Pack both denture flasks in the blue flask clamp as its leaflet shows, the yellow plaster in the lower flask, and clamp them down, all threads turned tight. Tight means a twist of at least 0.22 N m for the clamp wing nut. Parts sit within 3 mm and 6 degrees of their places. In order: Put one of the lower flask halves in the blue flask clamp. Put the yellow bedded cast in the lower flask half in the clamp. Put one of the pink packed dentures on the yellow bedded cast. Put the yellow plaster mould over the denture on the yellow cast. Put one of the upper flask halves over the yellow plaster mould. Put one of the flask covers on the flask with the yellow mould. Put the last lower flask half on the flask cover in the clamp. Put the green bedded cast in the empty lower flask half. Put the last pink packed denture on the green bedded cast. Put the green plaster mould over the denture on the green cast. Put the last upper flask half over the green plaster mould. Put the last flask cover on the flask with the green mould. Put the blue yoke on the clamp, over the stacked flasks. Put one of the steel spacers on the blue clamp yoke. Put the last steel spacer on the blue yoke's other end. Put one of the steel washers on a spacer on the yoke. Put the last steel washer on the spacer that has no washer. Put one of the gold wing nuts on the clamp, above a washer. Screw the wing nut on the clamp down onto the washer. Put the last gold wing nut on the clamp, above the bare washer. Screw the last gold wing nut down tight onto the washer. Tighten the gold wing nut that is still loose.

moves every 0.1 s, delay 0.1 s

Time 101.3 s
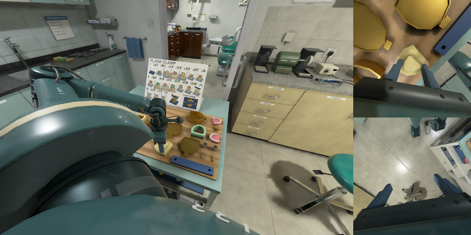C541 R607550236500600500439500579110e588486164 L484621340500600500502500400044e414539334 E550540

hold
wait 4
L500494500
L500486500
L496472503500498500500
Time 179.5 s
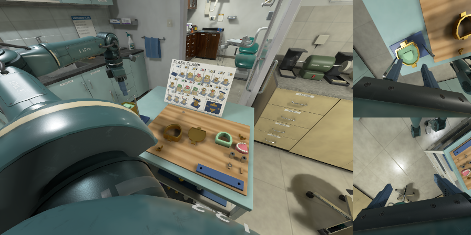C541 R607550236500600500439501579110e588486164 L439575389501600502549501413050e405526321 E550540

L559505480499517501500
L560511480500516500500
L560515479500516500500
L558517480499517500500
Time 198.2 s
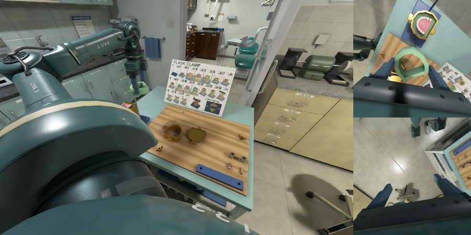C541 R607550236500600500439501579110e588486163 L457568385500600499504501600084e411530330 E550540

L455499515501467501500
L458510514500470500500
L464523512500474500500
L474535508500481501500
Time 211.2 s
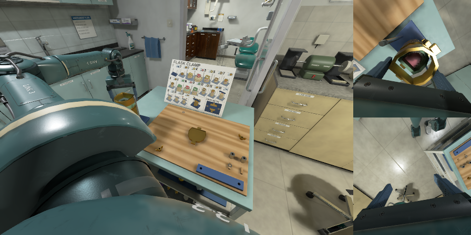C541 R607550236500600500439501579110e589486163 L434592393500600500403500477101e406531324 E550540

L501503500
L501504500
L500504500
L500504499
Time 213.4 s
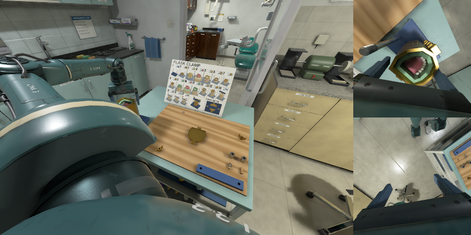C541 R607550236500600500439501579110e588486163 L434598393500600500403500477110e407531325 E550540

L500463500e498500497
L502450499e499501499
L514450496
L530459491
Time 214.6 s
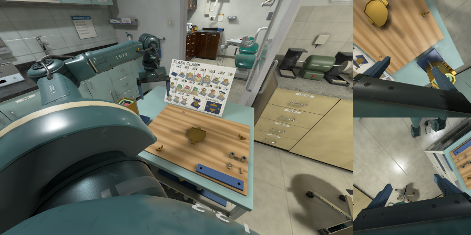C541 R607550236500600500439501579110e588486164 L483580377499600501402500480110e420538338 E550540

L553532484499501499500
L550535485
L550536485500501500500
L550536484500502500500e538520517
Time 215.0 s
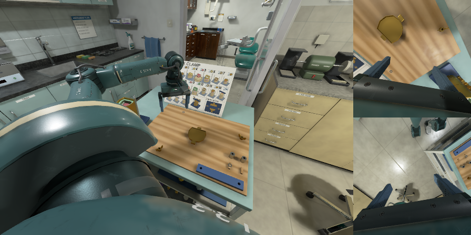C541 R607550236500600500439501579110e588486163 L505594370499600500402499481110e434547347 E550540

L550536484
L548534485501501499500
L540533487
L531529491
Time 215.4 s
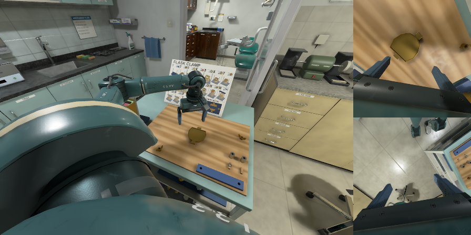C541 R607550236500600500439501579110e588486163 L524609363500600500402500483110e450556351 E550540

L517520495
L506512498
L500505500
hold
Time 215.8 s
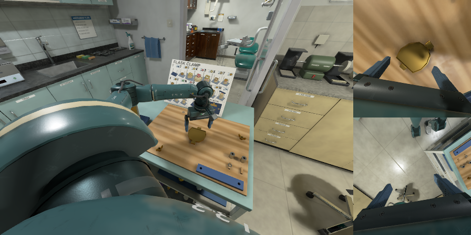C541 R607550236500600500439501579110e588486163 L529615362500600501402500482110e455559351 E550540

hold
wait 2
L500508500
L500516500
L500520500
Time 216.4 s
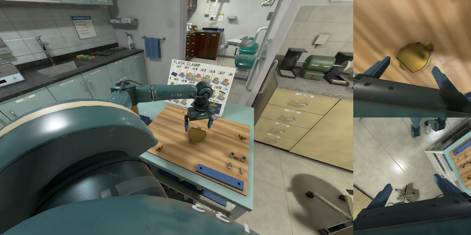C541 R607550236500600500439500579110e588486164 L529617362500600501402500483110e454560351 E550540

L500519501
L500514500
L500508500
L500503500
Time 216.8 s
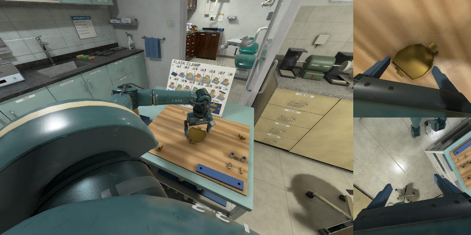C541 R607550236500600500439500579110e588486163 L529624362500600501402500483110e455562351 E550540

hold
hold
L500500500500500500480
hold
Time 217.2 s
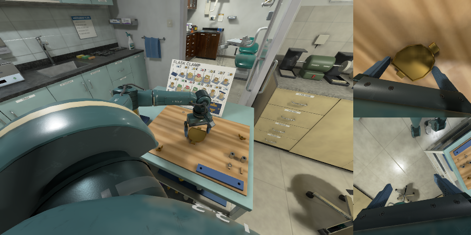C541 R607550236500600500439500579110e588486163 L529625362500600501402500483110e455562351 E550540

hold
hold
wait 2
L500494500
L500486500
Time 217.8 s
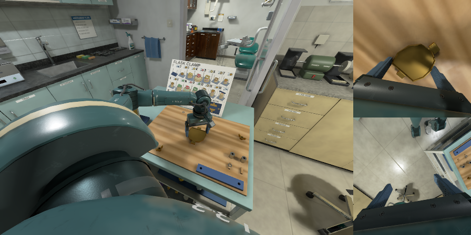C541 R607550236500600500439501579110e588486163 L529625362500600501402500483101e455562351 E550540

L501471500
L500459500
L497451502
L492449503
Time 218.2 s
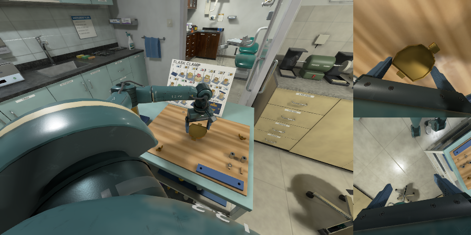C541 R607550236500600500439501579110e588486163 L528612362500600501402500483101e454557352 E550540

L483451505
L473455508
L461462512500499500500
L453469515
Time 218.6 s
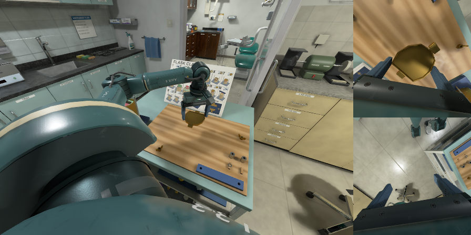C541 R607550236500600500439501579110e588486163 L520593365500600501402500483101e444550351 E550540

L447474516499499500500
L445477516
L444479517500499501500
L444480517
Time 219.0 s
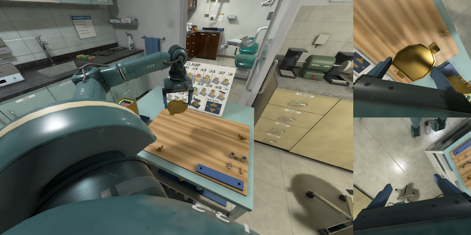C541 R607550236500600500439500579110e588486163 L497583372501600500402501481101e427541343 E550540

L444480518500498500500
L444479518
L444480517
L443482517500499501500e481493481
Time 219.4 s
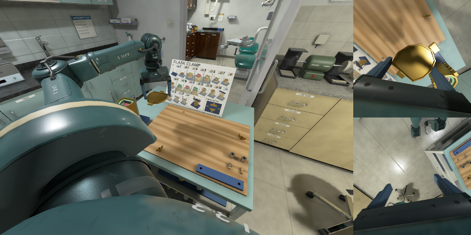C541 R607550236500600500439500579110e588486163 L474575380501600500402501480101e415534333 E550540

L443483517
L443485518
L444492517500499500500
L448502516500498500500
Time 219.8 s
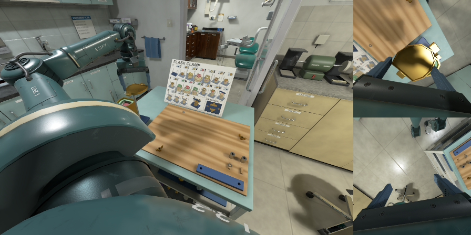C541 R607550236500600500439501579110e588486163 L449569388501600499402500479101e409532327 E550540

L460519512
L474533508
L488536504
L496530501
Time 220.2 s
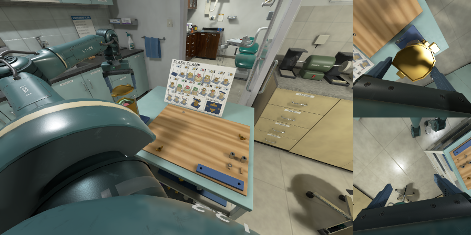C541 R607550236500600500439501579110e589486163 L434579393501600499403501477101e406531324 E550540

L500518499
L500509499
hold
hold
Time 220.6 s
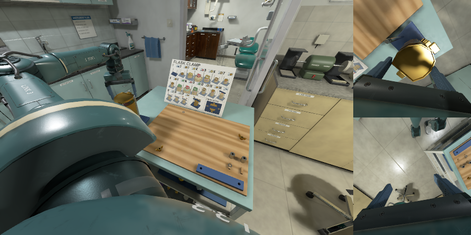C541 R607550236500600500439501579110e588486163 L434587394501600499403500477101e406531324 E550540

hold
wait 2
L501499499
L501502500501501501500
L500503500
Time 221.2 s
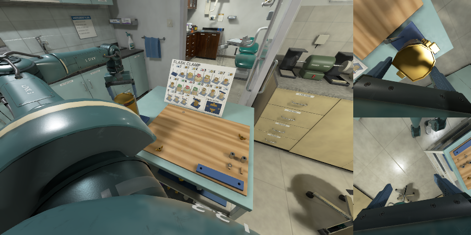C541 R607550236500600500439501579110e588486163 L434588394500600500402500478101e406531324 E550540

L500503500
L500503499
L500504499
L500503499
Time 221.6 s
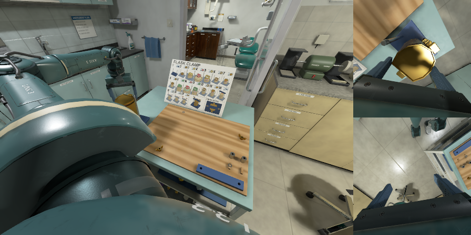C541 R607550236500600500439501579110e588486163 L434590394500600500402500478101e406531324 E550540

L500502500
L501501500
L500500499
L500499499
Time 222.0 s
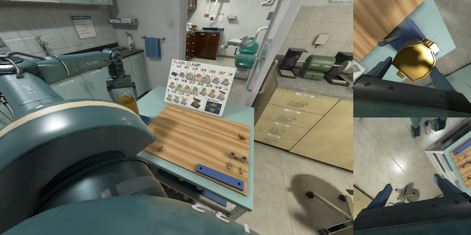C541 R607550236500600500439501579110e588486163 L434592394500600500402500478101e406531324 E550540

hold
hold
L500500500500500500510
hold
hold
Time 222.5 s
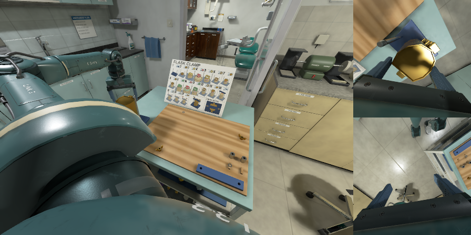C541 R607550236500600500439501579110e588486163 L434592394500600500402500478105e406531324 E550540

hold
hold
hold
L500491499e499502499
L501480499e499502499
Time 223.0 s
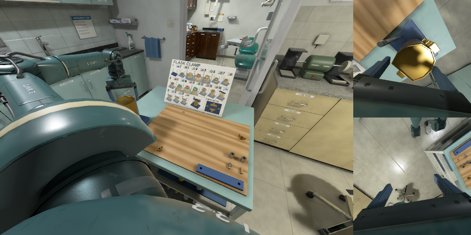C541 R607550236500600500439501579110e588486163 L434591394500600500402500478110e406531324 E550540

L504465497500499500500e499501499
L511458492500498500500
L526474479500494500500
L541498468499491500500
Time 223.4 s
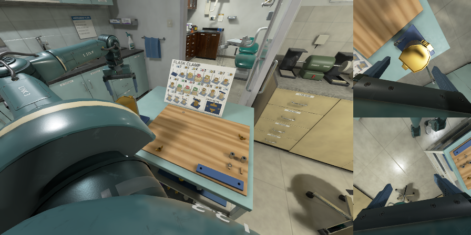C541 R607550236500600500439501579110e588486164 L439577389500600501403500474110e405531322 E550540

L549512462499489500500
L550516461499489499500
L549517461499489499500e501502502
L550518461499488499500e504507508
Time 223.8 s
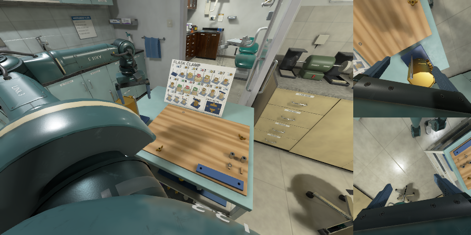C541 R607550236500600500439501579110e588486164 L459582373500600500409500459110e405530322 E550540

L551518461500488499500
L550517461500489500500
L549517461499489500500
L549517461499489499500
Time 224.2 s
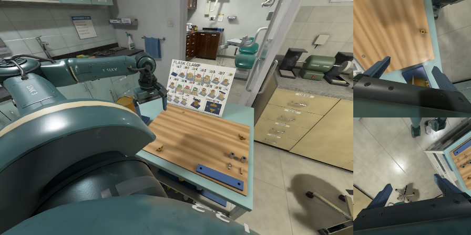C541 R607551236500600500439501579110e588486164 L477589359499600501416500446110e408532326 E550540

L549517462499489499500
L549516461499489499500
L549516462499489500500
L549516462500488500500
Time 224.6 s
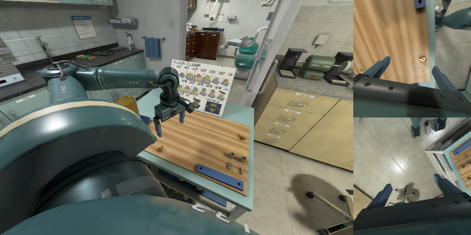C541 R607551236500600500439501579110e588486164 L500597340500600500427500432110e426542342 E550540

L549516462500488500500
L548516462500489499500
L549517462499489499500e565527516
L549516462499488500500
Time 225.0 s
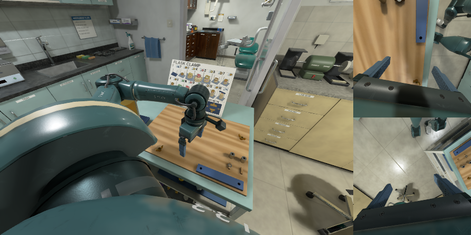C541 R607550236500600500439501579110e588486163 L521604323500600500439500421110e452555352 E550540

L549515462500488500500
L547516463500489500500
L540517468500491499500
L531517476500493499500
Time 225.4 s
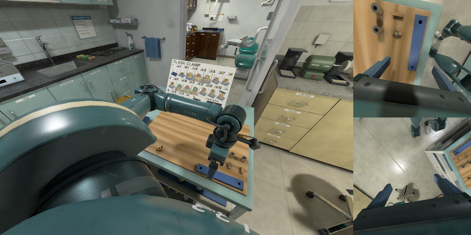C541 R607550236500600500439501579110e588486164 L540610308499600501453500412110e479564350 E550540

L517514487
L506510495
L500506499
hold
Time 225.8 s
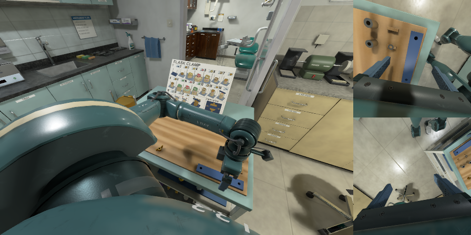C541 R607550236500600500439501579110e588486163 L545615304500600501455500410110e484568348 E550540

hold
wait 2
L501500501500499500460
L502501501500499500460
L502505501500499500460
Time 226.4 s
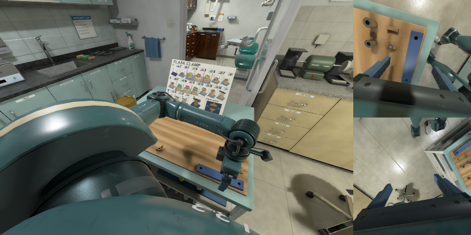C541 R607550236500600500439500579110e588486163 L545615304500600501456500410101e484568348 E550540

L502509501500499500460
L502513501500499500460
L501515500500500500467
L500516500
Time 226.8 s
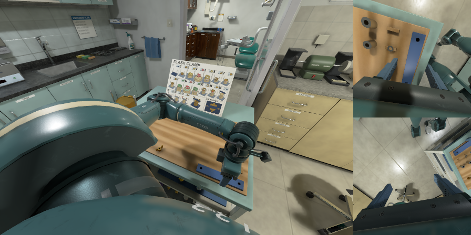C541 R607550236500600500439500579110e588486163 L546619305500600500457500410065e484570347 E550540

L500515500
L500511500
L500506500
L500503500
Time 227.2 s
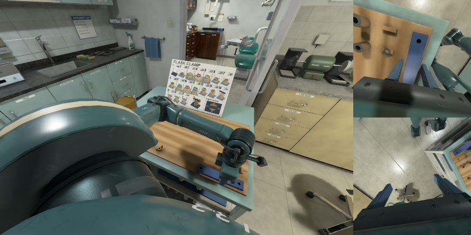C541 R607550236500600500439500579110e588486163 L546625305500600500457500410046e483572346 E550540

hold
hold
hold
L500500500500500500477
hold
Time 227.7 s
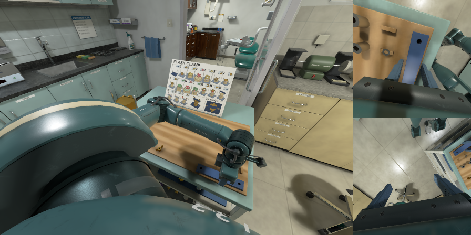C541 R607550236500600500439500579110e588486163 L546625305500600500457500410046e483572346 E550540

hold
hold
hold
hold
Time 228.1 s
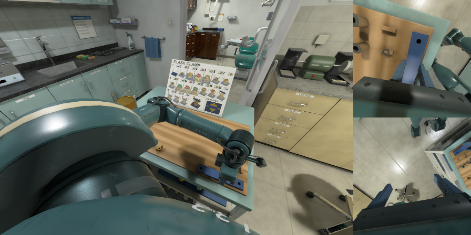C541 R607550236500600500439501579110e588486163 L546625304500600500457500410034e483572346 E550540

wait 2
L500493500
L499485501
L495470505
L487459510
L474459520
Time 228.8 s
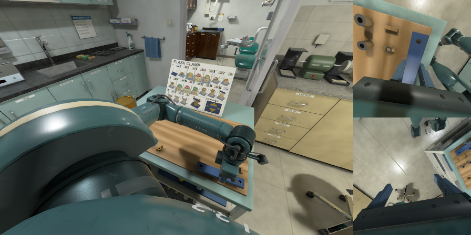C541 R607550236500600500439500579110e588486163 L544617306500600500457500410034e481567349 E550540

L462467529500499500500
L454472534
L452473536
L452473536500499501500
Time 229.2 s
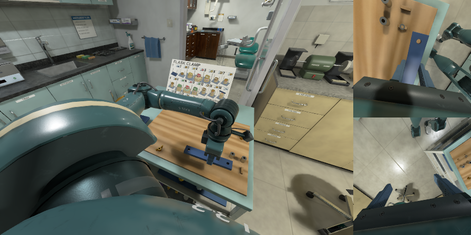C541 R607550236500600500439500579110e588486163 L530605316501600500458500409034e465559352 E550540

L453474536
L452474535
L452474536
L452473536501499500500
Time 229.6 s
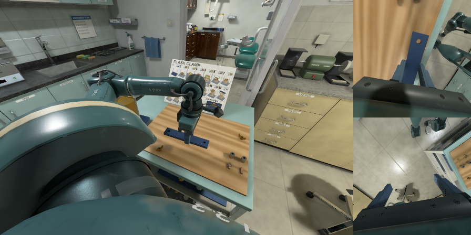C541 R607550236500600500439500579110e588486163 L508593334500600499458500409034e431544345 E550540

L453473536
L453473536500499501500
L453474536500499501500
L452476537e473490472
